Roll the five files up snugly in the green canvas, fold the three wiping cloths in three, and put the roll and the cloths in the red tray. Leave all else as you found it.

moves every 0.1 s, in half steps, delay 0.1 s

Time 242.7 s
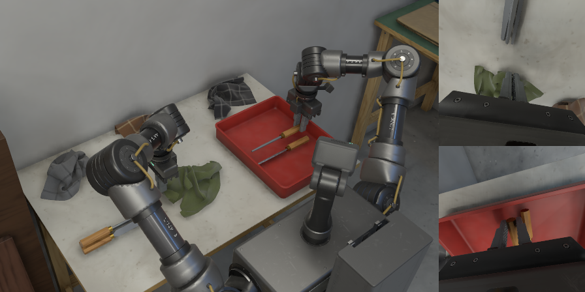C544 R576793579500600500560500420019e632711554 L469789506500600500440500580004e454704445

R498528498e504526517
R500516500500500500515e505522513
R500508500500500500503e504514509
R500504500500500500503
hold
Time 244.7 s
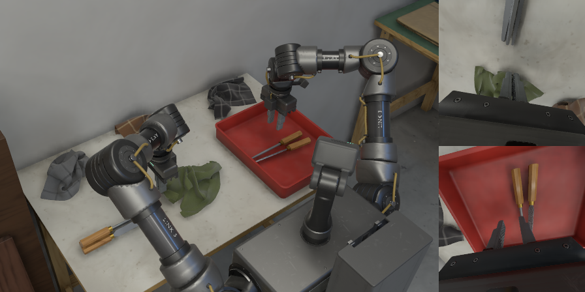C544 R552781570500600500564500423030e612704552 L469788506500600500440500580004e453704445

R416496473500472500500 L493488486
R414496473500472502500 L493488486
R414498473500470502500 L493488486
R414498473500470500500 L493488484
R415498469500470500500 L493488484
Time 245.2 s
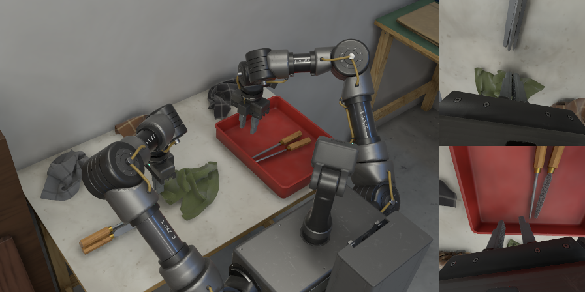C544 R530781563500600500580500441030e591702547 L467785503500600501440500580004e452702441

R415500467500472500500 L495488487
R418502465500474502500e425502461 L496492491
R420504464500474502500 L497494495
R419506461502474502500
R420510462502476500500 L498498498
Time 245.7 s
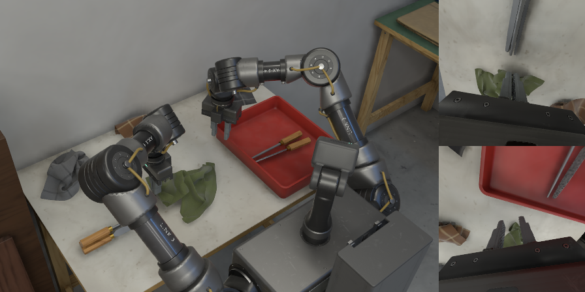C544 R509781554500600499593500462030e571703538 L466783500500600500440500580004e452701438

R420514462500476500500
R423518460500476500500
R429518461500478502500
R438516468500482502500
R450514475500486502500
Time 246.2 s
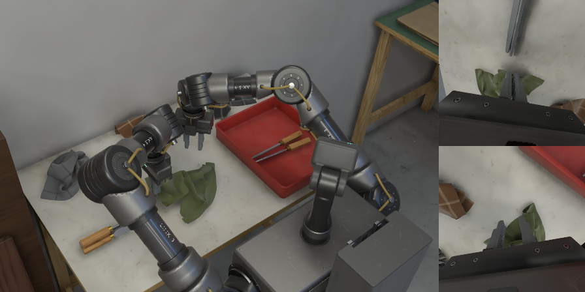C544 R489784544500600500598500483030e552709527 L465783499500600500440500580004e452701438

R464510480502488500500
R482506488
hold
hold
hold
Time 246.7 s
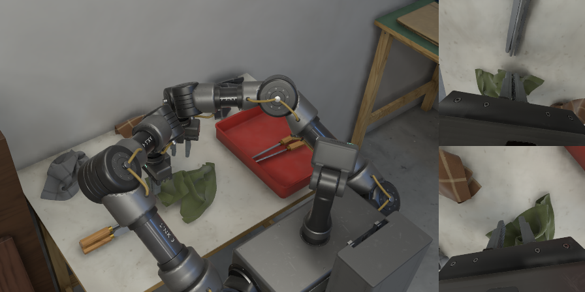C544 R481787540500600500600500491030e545712521 L465783499500600500440500580004e452701438

hold
hold
R504498501500502500500 L499506504
R509498504500504500500 L498512508
R517500506500508500500 L495520511
R523500507500512500500 L495524513
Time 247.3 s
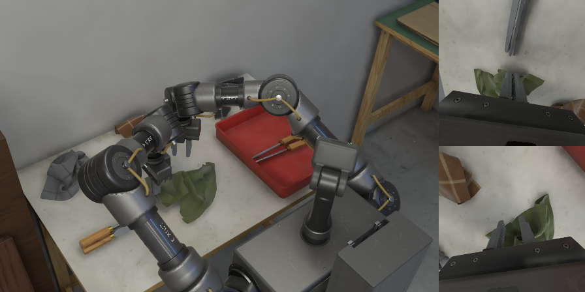C544 R482786540500600500599500490030e546712522 L465784500500600500440500580004e451702439

R525500508500514500500 L495528513
R525500506500514500500 L495528515500500500516
R527500506500514500500 L495522513
R528500504498514500500 L498514510500502500525
R528500504498514500500 L502498502500508500500
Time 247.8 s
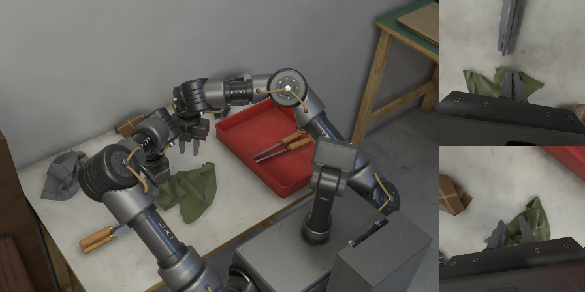C544 R488787542500600500598500478030e552710528 L464791504500600500440500580008e450706443

R528500504500514500503 L503482495502516500508e512482490
R528500504500514500500 L507468487502526500500
R528500502500516500500 L512464482500534500500
R529502500500516500497 L515470481500538502500
R527504500500516500495 L517482479500540502500
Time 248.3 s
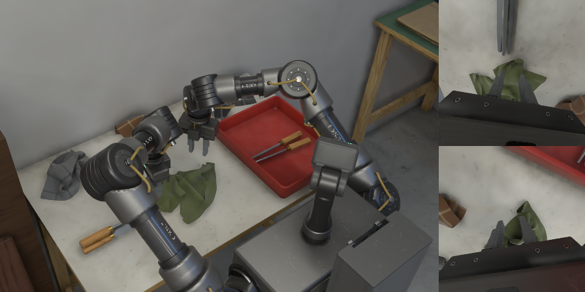C544 R495787543500600500594500466033e559709534 L465786502500600501454499589030e452702440

R527506500500516500500 L521492480500540500500
R523510497500516500500 L525494481500538500500
R522514495500516500500 L531496482500538500500
R521516497500514500500 L535498481500540500500
R519516496498512500500e513502513 L536498484498540500500
